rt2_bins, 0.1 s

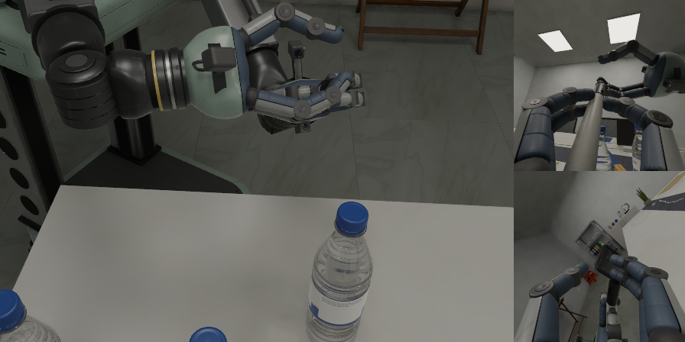R 642 -309 331, 76 65 5, 49 -51 -70, 30, tips 0 -24 146, 12 23 147, -12 23 147. L 624 -274 268, 52 -54 66, -73 -69 0, 9, tips 0 12 129, 12 -14 130, -12 -15 131. Camera 830 -766 624, -38 63 -68, 85 52 1

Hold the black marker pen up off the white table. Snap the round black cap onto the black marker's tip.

0 128 129 127 127 128 128 194 128 128 128 128 128 128 128 128 128 128 128 128 128 128 128 255 128 128 128 128 128 128 128 128 128
